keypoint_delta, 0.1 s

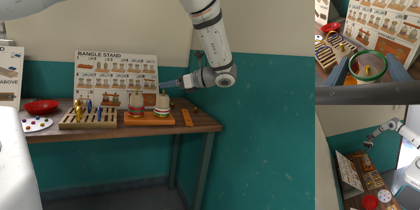R 50 135 684, -82 30 48, 50 0 86, 67. Base. Camera 302, 2 32 95, 100 -7 0

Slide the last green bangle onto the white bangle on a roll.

R497509502502501503497501495 B500500500
